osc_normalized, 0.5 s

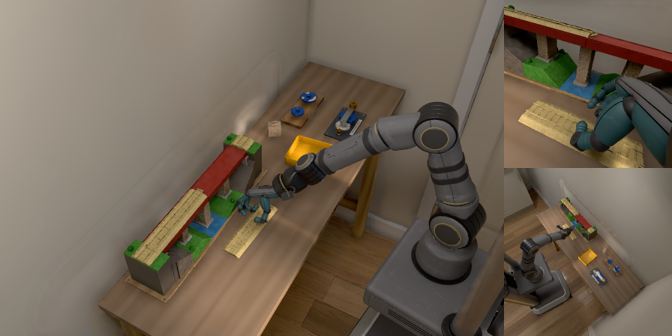R 498 240 40, -3 56 -83, 100 10 2, 14, tips 14 21 90, 14 58 92, 5 36 62. Base. Camera -55 897 1095, 45 -54 -71, -78 -62 -2

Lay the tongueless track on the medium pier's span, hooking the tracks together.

[0.003, 0.007, 0.003, 0.000, 0.000, 0.000, 0.66, 0.000, 0.000, 0.000, 0.000, 0.000, 0.000, 0.000, 0.000, 0.000, 0.000, 0.000, 0.000]
